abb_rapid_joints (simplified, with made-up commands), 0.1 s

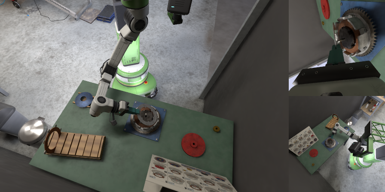R joints 80 34 -61 88 -88 99 11, 749 -99 129, 20 85 -50, -11 -48 -87, 2. Torso joints 455. Base. Camera 1136 -158 970, -49 13 -86, 24 97 1
MoveAbsJ [79.9,33.9,-60.8,87.8,-88.3,99.4,10.7], v10, fine, tool0;
g_MoveTo 1.6;
Set_torso [455.1];
Set_base [0.0,0.0,0.0];

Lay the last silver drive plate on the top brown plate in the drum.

MoveAbsJ [80.2,33.4,-61.1,87.1,-88.8,99.2,9.6], v50, fine, tool0;
g_MoveTo 0.5;
